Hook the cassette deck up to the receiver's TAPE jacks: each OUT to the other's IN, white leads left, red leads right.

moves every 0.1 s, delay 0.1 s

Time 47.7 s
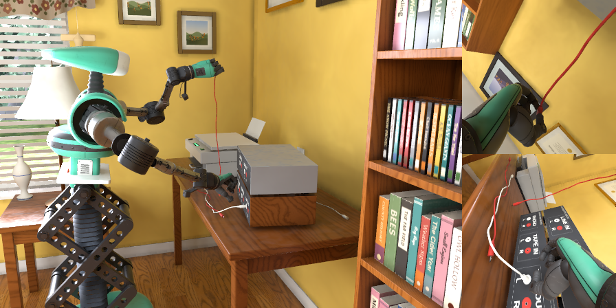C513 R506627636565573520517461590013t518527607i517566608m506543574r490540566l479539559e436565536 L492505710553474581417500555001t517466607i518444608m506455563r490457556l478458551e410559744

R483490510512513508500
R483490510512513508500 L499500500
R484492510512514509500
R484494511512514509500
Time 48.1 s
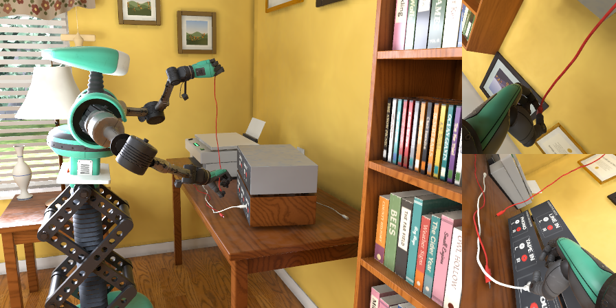C513 R500624639561577521535450579013t518527607i517566608m506543574r490540566l479539559e435566536 L492505710553474581417500555001t517466607i518444608m506455563r490457556l478458551e409559744

R486496512511513508500
R488499513511513508500
R489501515511514508500 L500500500
R490502516512514508500
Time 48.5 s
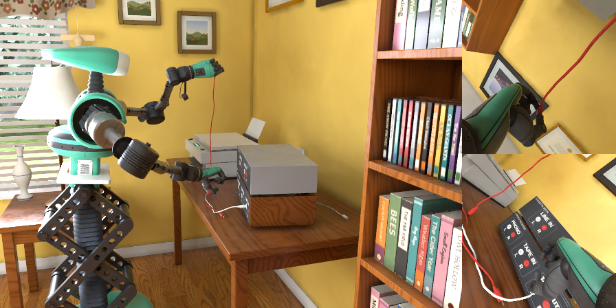C513 R494623644555580523556444562013t518527607i517566608m506543574r490540566l479539559e437571540 L492505710553474581417500555001t517466607i518444608m506455563r490457556l478458551e409559744

R490503516512514509500
R490504515512513509500
R490503515511513508500
R490504515511514508500 L499500500
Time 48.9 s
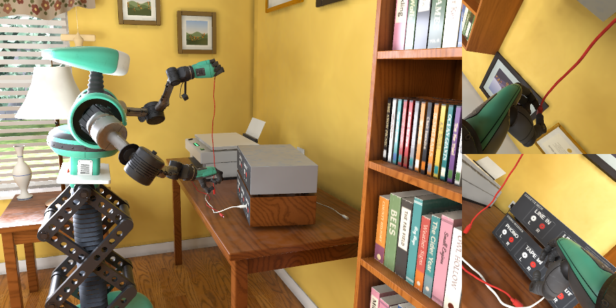C513 R489625652549583528574444537013t518527607i517566608m506543574r490540566l479539559e440579546 L492505710553474581417500555001t517466607i518444608m506455563r490457556l478458551e409559744

R489504516511514509500
R490503516512514509500
R490503516512514508500 L500500500
R490503515511514508500
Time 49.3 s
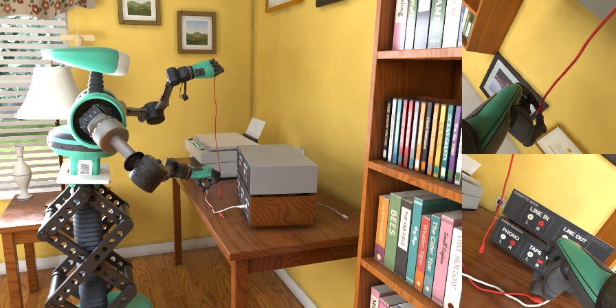C513 R486626657545584532585449515013t518527607i517566608m506543574r490540566l479539559e441587555 L492505710553474581417500555001t517466607i518444608m506455563r490457556l478458551e409559744

R489504515511513508500
R489504515511513509500 L500500500
R489505516512513509500e492524524
R490506516512514508500e487527525
